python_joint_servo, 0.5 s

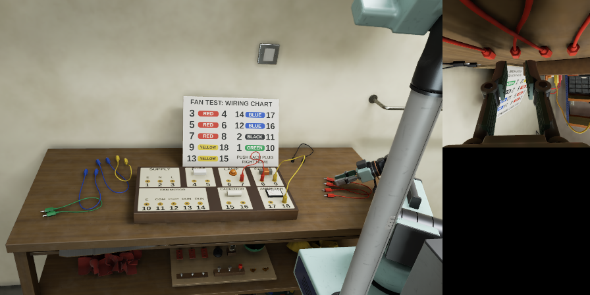R joints 31 79 80 84 54 -88 77, 652 -152 39, 35 73 -59, -90 43 0, 23. Torso joints 647. Base. Camera -566 606 884, 86 -18 -49, -15 -98 9
arm.servo_j([0.548, 1.371, 0.080, 0.084, 0.938, -1.536, 1.351])
arm.gripper.move(0.023)
torso.move(0.647)
base.move(0.000, 0.000, 0.000)

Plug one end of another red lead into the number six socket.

arm.servo_j([0.513, 1.341, 0.081, 0.085, 0.946, -1.489, 1.347])
